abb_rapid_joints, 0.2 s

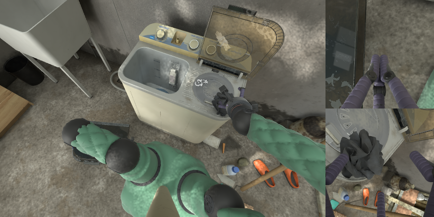R joints -18 -16 24 136 73 -27 16, 444 -139 875, 73 2 -68, 68 2 73, 102. L joints 90 65 75 47 150 61 -22, 140 371 231, 44 43 -79, 71 -71 1, 2. Torso joints 10. Camera 27 26 1458, 38 17 -91, 41 -91 0
T_ROB_R: MoveAbsJ [-18.1,-15.9,24.5,135.6,73.2,-26.9,15.9], vmax, fine, tool0;
T_ROB_R: g_MoveTo 101.9;
T_ROB_L: MoveAbsJ [89.5,65.2,75.4,47.5,150.0,60.8,-21.9], vmax, fine, tool0;
T_ROB_L: g_MoveTo 1.9;
Set_torso [9.7];

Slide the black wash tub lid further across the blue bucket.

T_ROB_L: MoveAbsJ [91.8,66.9,72.0,45.7,146.9,57.5,-20.0], vmax, fine, tool0;
T_ROB_L: g_MoveTo 0.4;
